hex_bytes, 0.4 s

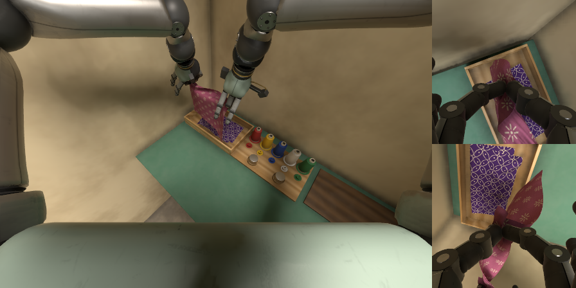R 55 360 431, -12 95 28, -42 21 -88, 0, tips 0 -10 144, 23 77 145, 0 5 144, -23 77 145. L -109 371 579, -5 84 55, 91 -18 36, 0, tips 0 11 143, 23 -78 145, 0 -4 145, -23 -78 145. Base. Head 0 56. Camera 1459, 0 83 56, 100 0 0

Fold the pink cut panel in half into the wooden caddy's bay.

7FF7DE7DA8047EA814FF280080080080080080080080080080080080080F8157F37ED80783AFFF800800800800800800800800800800800800800800800800800
